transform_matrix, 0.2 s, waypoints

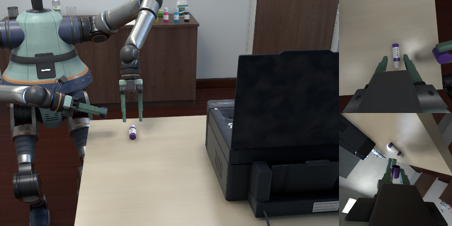R 501 170 91, 1 93 -37, -83 -19 -52, 24. L 515 275 60, 41 -7 -91, -19 -98 -1, 46. Camera 1829 7 680, -87 27 -41, 29 96 0
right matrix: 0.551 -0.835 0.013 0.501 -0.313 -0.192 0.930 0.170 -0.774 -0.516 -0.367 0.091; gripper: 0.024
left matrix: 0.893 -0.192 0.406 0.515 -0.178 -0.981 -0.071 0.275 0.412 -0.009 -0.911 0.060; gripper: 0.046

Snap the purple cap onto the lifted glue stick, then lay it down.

right matrix: 0.586 -0.810 0.011 0.494 -0.303 -0.206 0.931 0.170 -0.752 -0.548 -0.366 0.093; gripper: 0.000
left matrix: 0.893 -0.192 0.407 0.519 -0.178 -0.981 -0.072 0.273 0.413 -0.008 -0.911 0.049
